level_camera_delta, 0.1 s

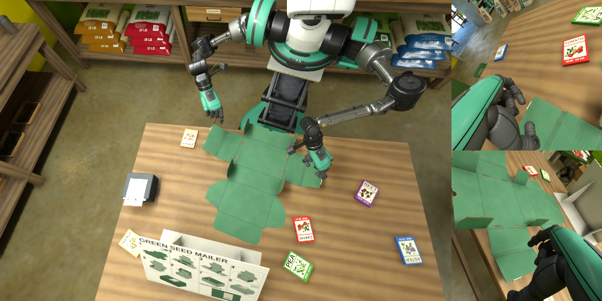R -74 857 567, -1 100 1, 44 2 -90, 55, tips 16 -1 124, 15 96 125, 6 43 74, -10 40 66, -21 39 60. L 317 879 298, 1 100 0, -62 1 79, 18, tips 17 -24 106, 17 -70 108, 6 -43 74, -10 -40 66, -21 -39 60. Base. Camera 1778, -4 91 41, 100 4 0

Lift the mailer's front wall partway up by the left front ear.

R533506483499498499515t499489500i501509499m500500499r500500500l499500500 L497501522501534501501t500500500i500500500m500500500r500500500l500500500 B500500500
